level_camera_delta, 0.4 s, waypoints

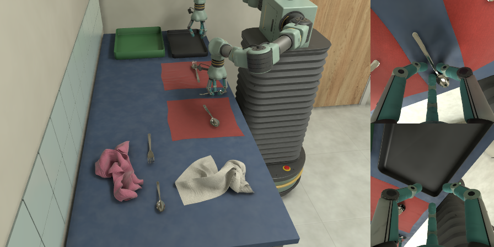R 80 756 1867, 0 100 -1, 99 1 13, 49, tips 0 -33 146, 28 16 146, -28 16 146. L 151 859 1387, 0 100 0, -13 0 99, 21, tips 0 18 147, 17 -10 146, -15 -9 147. Base. Camera 874, 0 61 80, 100 0 0

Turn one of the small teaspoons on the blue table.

R500500500500500500501t500500500i500500500m500500500 L500500500500500500479t500492500i494504500m508505500 B500500500
